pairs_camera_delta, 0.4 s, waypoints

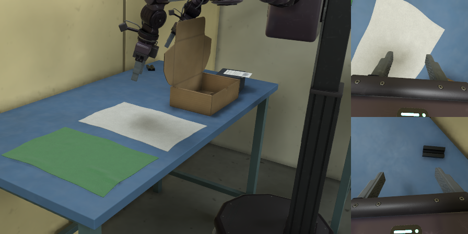R -21 -337 2031, -49 86 15, -38 -36 85, 100. L -132 -149 1440, -29 85 45, 15 -42 90, 64. Base. Camera 560, 5 -93 -37

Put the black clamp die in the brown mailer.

R: position x=-93 y=-19 z=+45 rotation rx=-2.6 ry=+6.5 rz=+8.0 | L: position x=+0 y=+0 z=+0 | base forward=+0 left=+0 turn_left=+0.0
